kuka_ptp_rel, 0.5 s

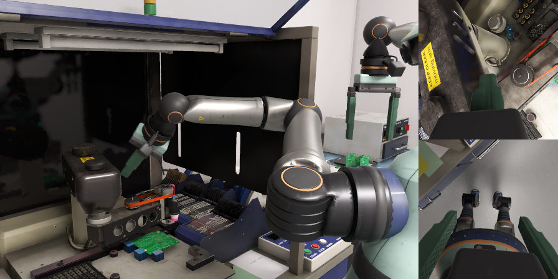R joints 142 7 -102 78 -39 97 -111, 347 7 1270, 0 0 -100, 0 -100 0, 80. L joints 108 -16 82 115 -80 -64 -105, 368 583 1166, 36 57 -74, 16 -82 -56, 0. Torso joints 390. Camera -502 361 1435, 98 2 -21, 2 -100 1

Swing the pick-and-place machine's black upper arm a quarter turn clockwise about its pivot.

R: PTP_REL {A1 0.03, A2 -0.18, A3 0.03, A4 -0.12, A5 0.03, A6 0.03, A7 0.06}
L: PTP_REL {A1 -0.18, A2 6.16, A3 -0.56, A4 0.60, A5 4.26, A6 0.78, A7 -7.39}
L: GRIP(0.5)
